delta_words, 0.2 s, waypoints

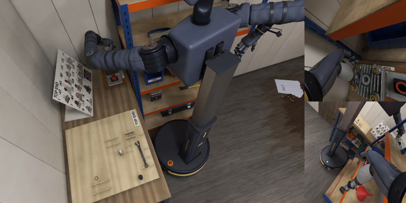R 575 893 955, 0 100 0, -88 0 -47, 96, tips 15 -12 123, 21 106 124, 4 106 125, -13 107 122, -28 104 102. L -334 949 1060, -1 100 -1, -57 -1 -82, 29, tips 15 -25 124, 24 -68 125, 6 -69 125, -10 -40 66, -21 -39 60. Base. Camera 1135, -3 83 55, 100 4 0

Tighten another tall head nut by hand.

R right 0 tipaway 0t500500500i500500500m500500500r500500500 L up 1 tipaway 1 ccw 32 close 1t500500500i500500500m500501499r500500499l501500499 B500500500
